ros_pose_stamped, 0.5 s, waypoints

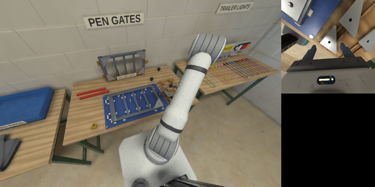R 371 -340 62, 0 0 -100, 71 -70 0, 83. Base. Camera -4 126 776, 60 -20 -78, -31 -95 0
pose: {position: {x: 0.3713, y: -0.3400, z: 0.0624}, orientation: {x: -0.923, y: -0.384, z: 0.001, w: 0.001}}
gripper: {position: 0.0826}
base: {forward: 0.0000, left: 0.0000, turn_left: 0.000}

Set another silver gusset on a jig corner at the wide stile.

pose: {position: {x: 0.3716, y: -0.3401, z: 0.0221}, orientation: {x: -0.923, y: -0.384, z: 0.001, w: 0.001}}
base: {forward: -0.0002, left: 0.0000, turn_left: 0.000}
